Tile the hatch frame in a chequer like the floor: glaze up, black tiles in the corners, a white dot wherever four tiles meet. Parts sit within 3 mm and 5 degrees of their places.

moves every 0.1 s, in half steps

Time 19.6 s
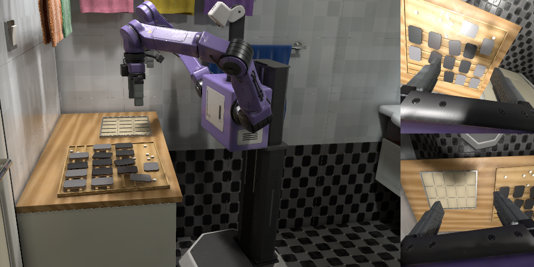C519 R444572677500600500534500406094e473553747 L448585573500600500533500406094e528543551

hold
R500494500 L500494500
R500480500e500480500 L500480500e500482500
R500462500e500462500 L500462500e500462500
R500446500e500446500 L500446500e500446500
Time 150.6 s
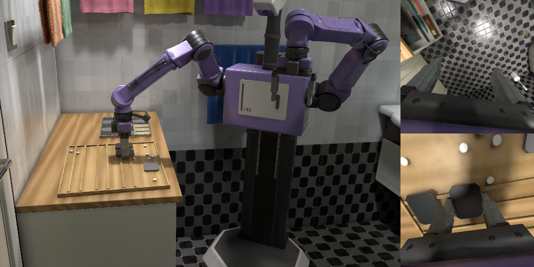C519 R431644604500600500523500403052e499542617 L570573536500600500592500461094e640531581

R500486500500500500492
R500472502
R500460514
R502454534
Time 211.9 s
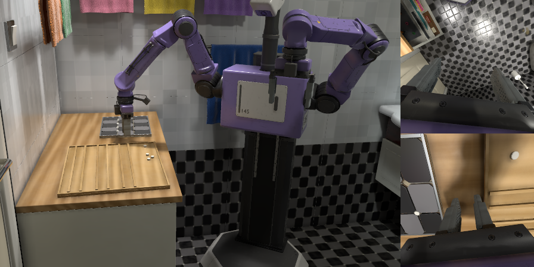C519 R427639643499600501533501406027e486525638 L567573529500600500592500461094e637531574

R568500377500488498500e567502453
R570500377498488498500e565504459
R568500377498488500500e563506461
R568500377498488500500
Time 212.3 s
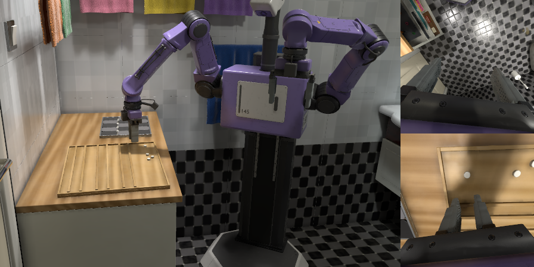C519 R437639623500600501539501408027e497525630 L567573529500600500592500461094e637531574

R568502377498488498500
R568502379498488498500
R562504387498490498500
R555504401498492498500
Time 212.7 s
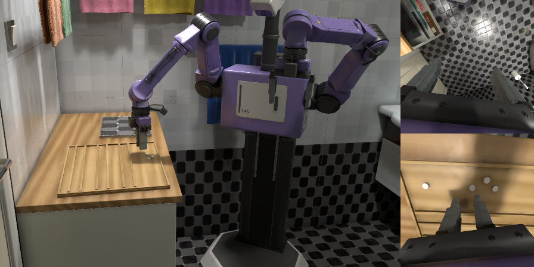C519 R448640605500600501545501410027e506527625 L567573529500600500592500461094e637531574

R541504425498494498500e516508488
R529506448498496500500e502502496
R516510472
R508514486500498500500
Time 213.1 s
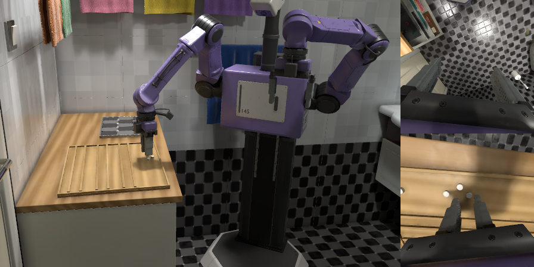C519 R454641595500600500547500412027e508528623 L567573529500600500592500461094e637531574

R502514496
hold
hold
R500500500
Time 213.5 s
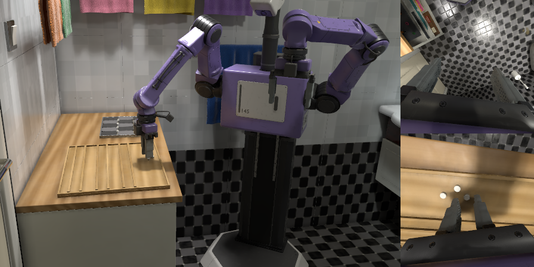C519 R454642594500600501548500412027e507529623 L567573529500600500592500461094e637531574

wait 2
R500510500498500500500
R500520500
R500524500
R500520500
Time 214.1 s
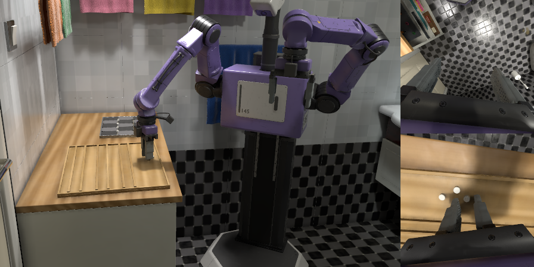C519 R454645594500600500548500412027e505529622 L567573529500600500592500461094e637531574

hold
hold
hold
R500500500500500500492
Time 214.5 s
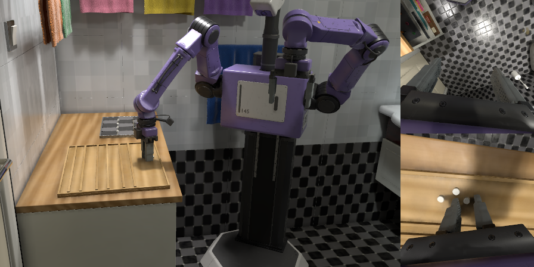C519 R454646594500600500548500412027e504530621 L567573529500600500592500461094e637531574

hold
R500500500500500500492
hold
R500500500500500500495
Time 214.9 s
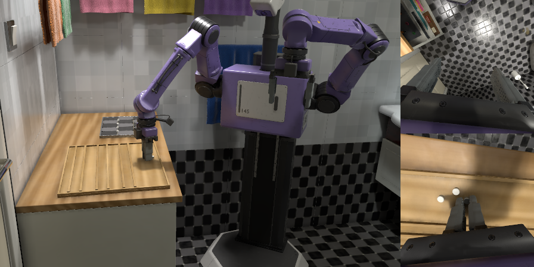C519 R454646594500600500548500412012e504530621 L567573529500600500592500461094e637531574

hold
hold
hold
R500486500
R500474502
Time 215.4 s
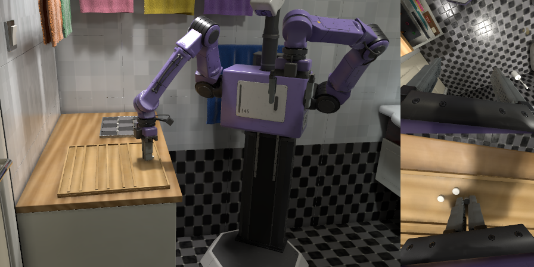C519 R454645594500600500548500412011e504530622 L567573529500600500592500461094e637531574

R494468514
R486470532
R473476564
R459480595
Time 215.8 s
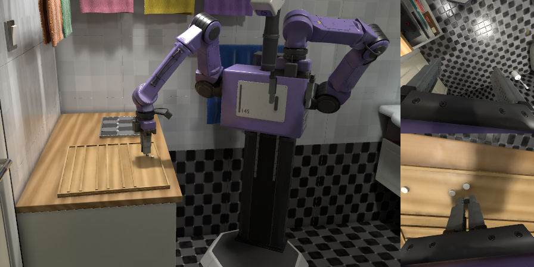C519 R451641600500600500548500412011e505527625 L567573529500600500592500461094e637531574

R452488619
R448494631e463480549
R448498635e459484547
R450500637
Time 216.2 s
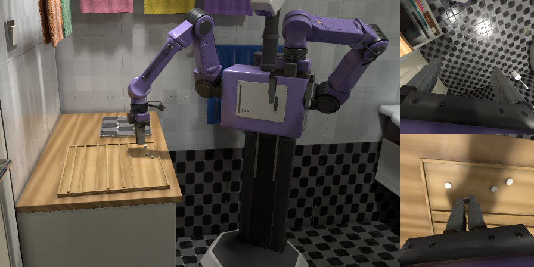C519 R443639620501600499548499412011e499523633 L567573529500600500592500461094e637531574

R450500639
R452500641
R454500641
R458500641e458500533
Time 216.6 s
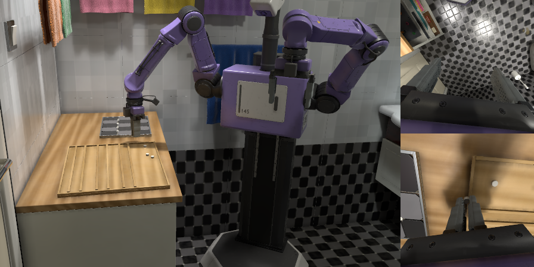C519 R435639642501600499548499412011e491521643 L567573529500600500592500461094e637531574

R460500641e460510513
R460500641e458516499
R460500641e452518509
R462500643e446520515
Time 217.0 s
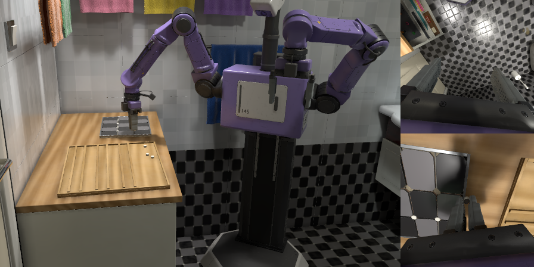C519 R429639663501600499548499412011e484523646 L567573529500600500592500461094e637531574

R464500643e440522519
R468498644e438524527
R470498644e436528531
R472498644e437530539
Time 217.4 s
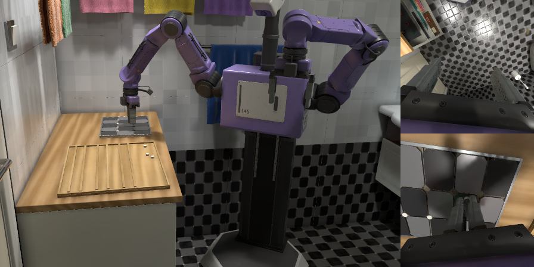C519 R424639686501600499547499412011e475526650 L567573529500600500592500461094e637531574

R472500642e435536541
R474502640e437538547
R478506630e441540545
R484506614e447542539
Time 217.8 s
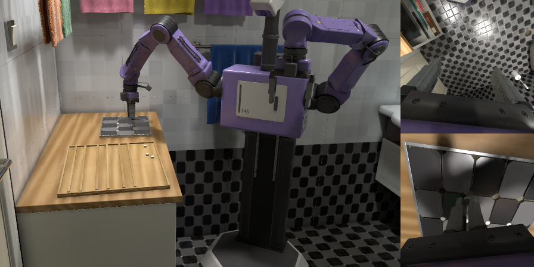C519 R420640707501600499548499412011e464532658 L567573529500600500592500461094e637531574

R489508586e458534529
R491508560
R494514534
R498516516
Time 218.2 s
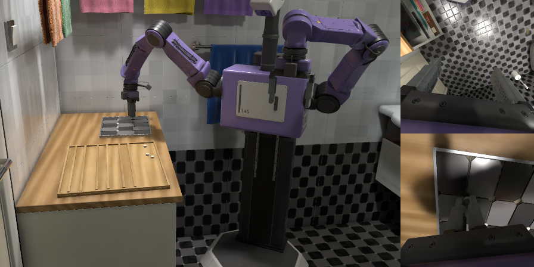C519 R419642717500600500548499412011e459537662 L567573529500600500592500461094e637531574

R500514504
R500508500
R500504500502500500500
hold
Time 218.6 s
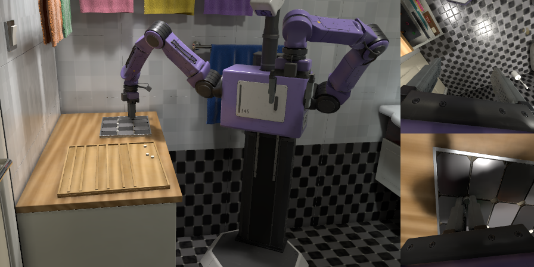C519 R419643717500600500548500412011e458538663 L567573529500600500592500461094e637531574

hold
hold
R500506500
R500512498498502500500
R500514498
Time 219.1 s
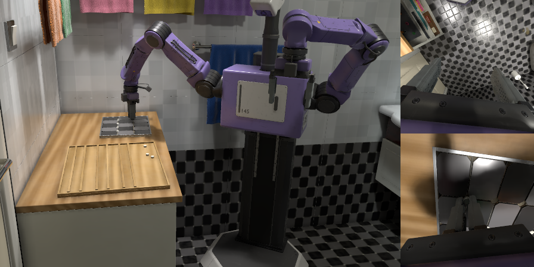C519 R419644717500600500547500412011e457538663 L567573529500600500592500461094e637531574

R500512500498500502510
R500506500500500502500
hold
hold
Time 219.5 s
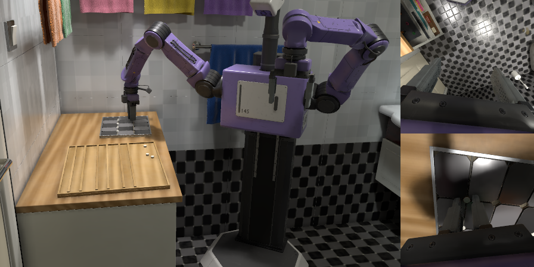C519 R419646717500600500547500412021e457538664 L567573529500600500592500461094e637531574

R500500500
hold
hold
R500486500
R500474498500500500505
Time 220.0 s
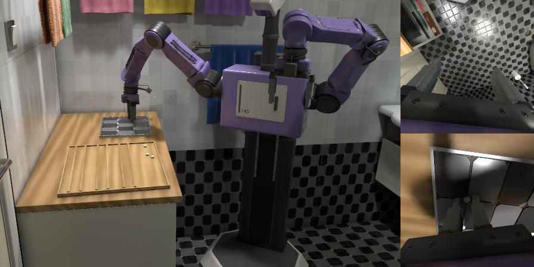C519 R419645717500600500547500412021e457538664 L567573529500600500592500461094e637531574

R500468486
R502472470500498500500
R503478438500496498500
R503484408500494500500
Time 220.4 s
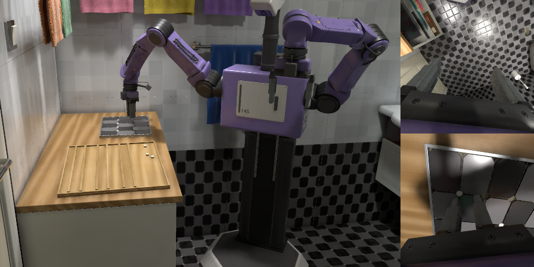C519 R419640712500600500548500412026e460535660 L567573529500600500592500461094e637531574

R506488382500492500500e541480423
R510494370500492500500
R514496366500490498500
R518500366500492498500
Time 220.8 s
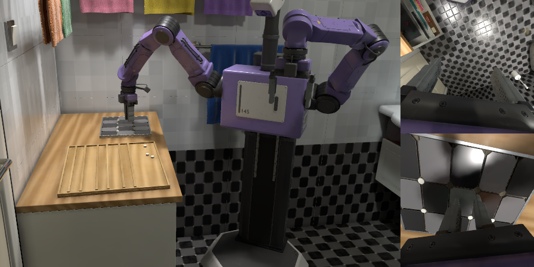C519 R420639691500600501552501415026e467532648 L567573529500600500592500461094e637531574

R522500366498492498500
R526500366498492500500e563490429
R530500366498490500500
R534500365500490500500
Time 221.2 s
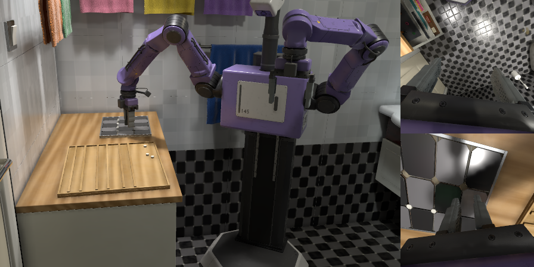C519 R424639670500600500556500417026e477530636 L567573529500600500592500461094e637531574

R538500365500490500500
R542500367498492500500
R546500367498492500500e581500449
R550498367498492498500e583504451
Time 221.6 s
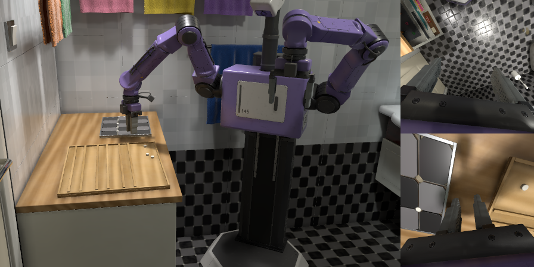C519 R431639649499600501560501420026e489530627 L567573529500600500592500461094e637531574

R556500367498492498500e585508455
R558500367498492498500e586506467
R562500367498490500500e576496489
R566500369498490500500e562484511
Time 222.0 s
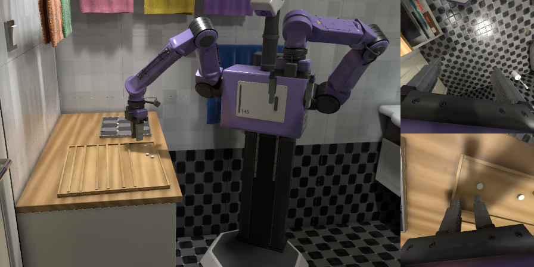C519 R440640628500600501564501423026e503531621 L567573529500600500592500461094e637531574

R570500369498492500500e546476525
R572500371498492500500e532476532
R568500379498492500500e520478530
R562500393e510484524
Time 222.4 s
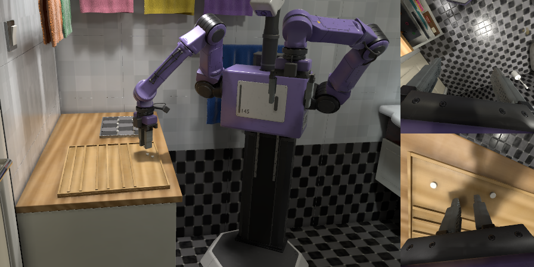C519 R451640609499600501567501426026e510528624 L567573529500600500592500461094e637531574

R549500419498494498500e502488516
R533502444e496494510
R518508468e490498504
R508514484
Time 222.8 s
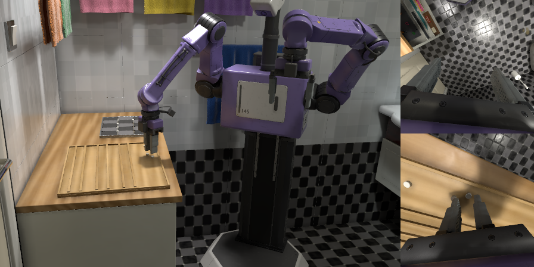C519 R457641600500600501569500427026e510527626 L567573529500600500592500461094e637531574

R502514494
hold
hold
hold
hold
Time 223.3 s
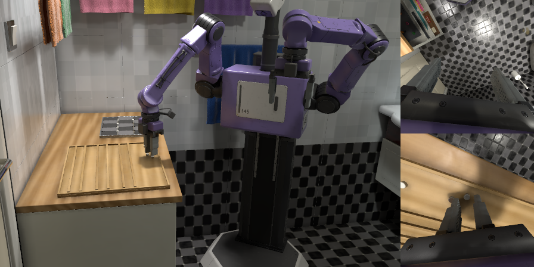C519 R457642599500600500569500427026e509527625 L567573529500600500592500461094e637531574

R502504500500500500494
R502508500
R502514500
R500518500
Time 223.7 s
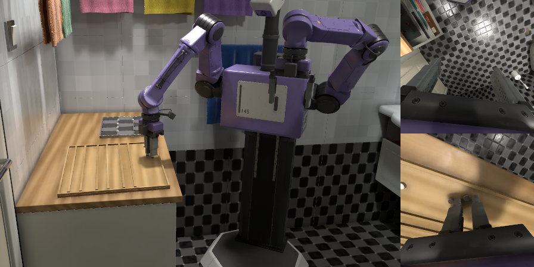C519 R457643599500600500569500427020e508527625 L567573529500600500592500461094e637531574

R500518500
R500514500
R500508500
hold
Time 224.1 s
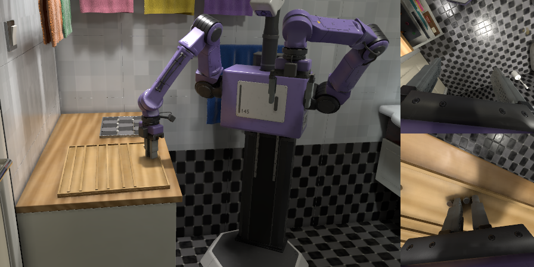C519 R457646599500600500569500427020e507528624 L567573529500600500592500461094e637531574

R500502500
R500500500498500502492
hold
R500500500500500500495
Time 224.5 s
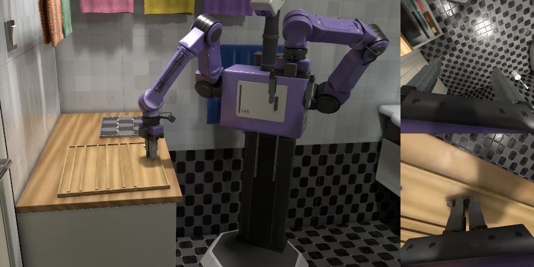C519 R457646599500600500569500427012e507528624 L567573529500600500592500461094e637531574

R500500500500500500500
R500500500500500500495
hold
hold
R500486500
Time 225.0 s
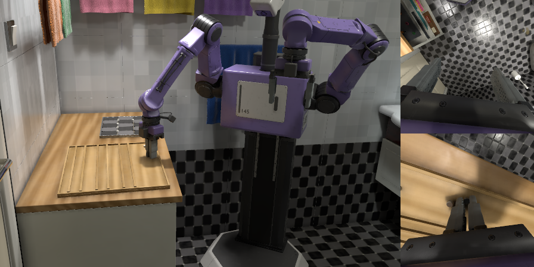C519 R457646599500600500569500427011e507528624 L567573529500600500592500461094e637531574

R498474502
R492468512
R482470528
R467476556
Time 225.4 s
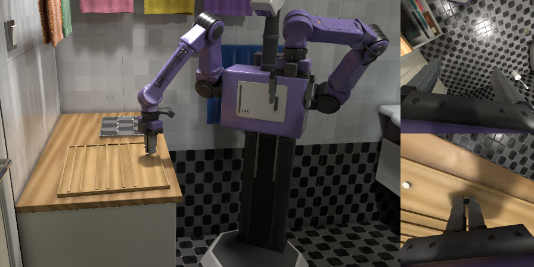C519 R456641602500600500569500427011e508526626 L567573529500600500592500461094e637531574

R449480585
R438488607
R434492617e451486537
R436498623502500500500
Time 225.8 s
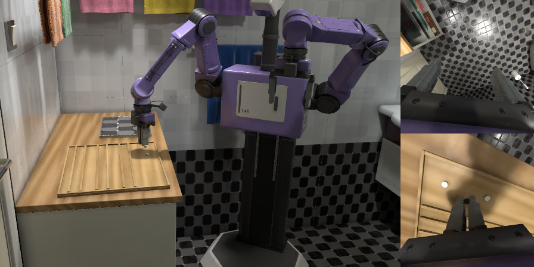C519 R446639618500600499569499427011e502523633 L567573529500600500592500461094e637531574

R438500625
R442500627
R446500629
R448500631
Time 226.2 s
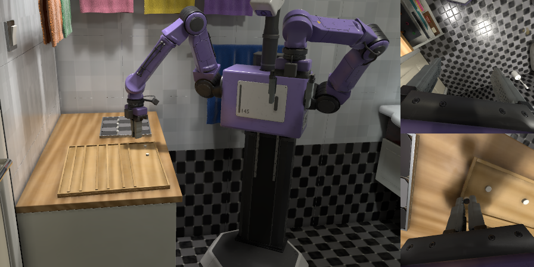C519 R437639637500600499569499427011e493522640 L567573529500600500592500461094e637531574

R452500631e454504533
R456500631e456510519
R460500631e456514511
R462500633e454516509
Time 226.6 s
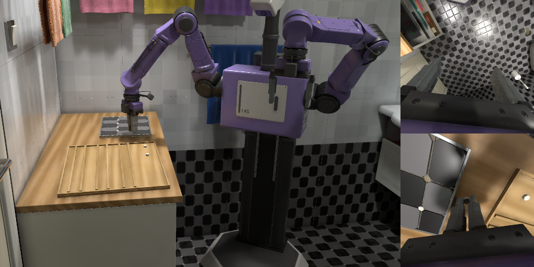C519 R430639658500600499569499427011e486522646 L567573529500600500592500461094e637531574

R464500633e450520511
R468500634e446522517
R472500634e444522523
R476500634e444524531
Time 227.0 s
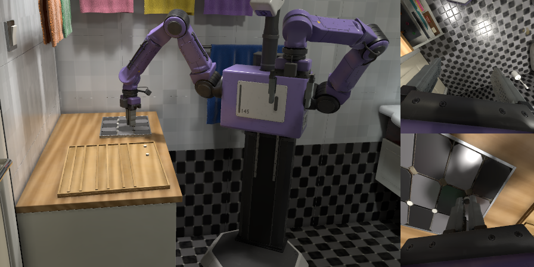C519 R425639679500600499569499427011e477525649 L567573529500600500592500461094e637531574

R480504634e442528533
R484504624e446528531
R490506608e452526533
R493508580e464522527
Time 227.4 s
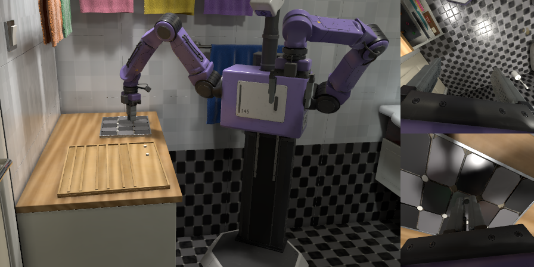C519 R422640698500600499569499427011e469529654 L567573529500600500592500461094e637531574

R497510556e472518518
R498514532e478518506
R498516514e480516498
R500514504
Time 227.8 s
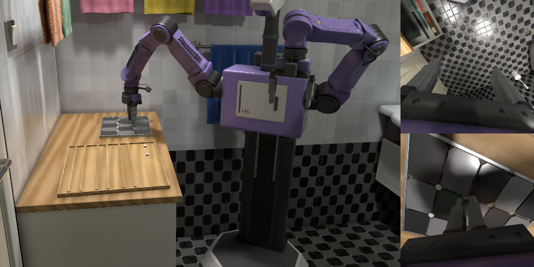C519 R422643703500600500569500427011e465532656 L567573529500600500592500461094e637531574

hold
R500504500
hold
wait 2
R500506500
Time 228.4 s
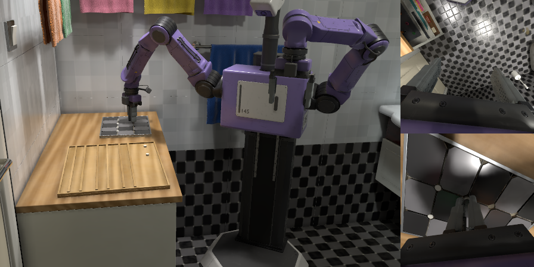C519 R422643703500600500569500427011e464533656 L567573529500600500592500461094e637531574

R500512500
R500514500
R500512500500500500510
R500508500
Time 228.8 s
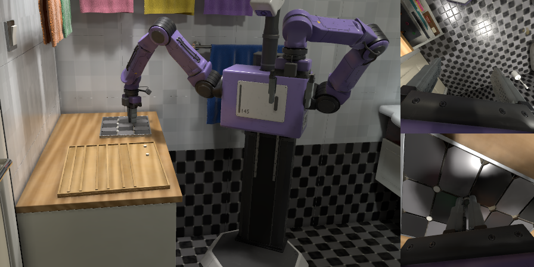C519 R422645703500600500569500427011e463534657 L567573529500600500592500461094e637531574

hold
hold
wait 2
R500486500
R500474498500502500505
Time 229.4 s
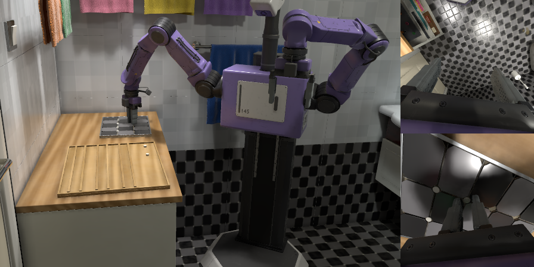C519 R422645703500600500569500427021e463534657 L567573529500600500592500461094e637531574

R500468486
R502470468500504500500
R503476436500510500500
R507484406500514498500e537490431
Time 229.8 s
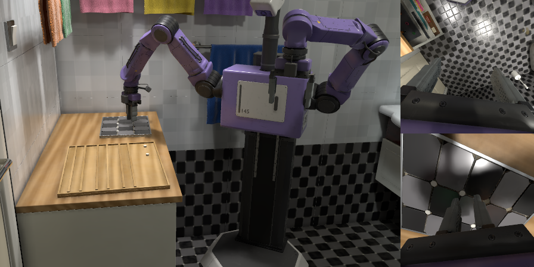C519 R422641699500600500567500426026e466531653 L567573529500600500592500461094e637531574

R510490382500518498500e545494417
R514494370500520498500e551496413
R518496364500520500500e559496417
R524498364500520500500e565498423
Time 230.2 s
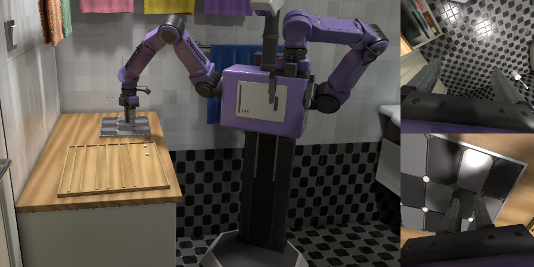C519 R423639680500600501559500419026e474531639 L567573529500600500592500461094e637531574

R528500364498520500500e569500427
R532500364498520500500
R538500365498520500500
R542500365498520500500
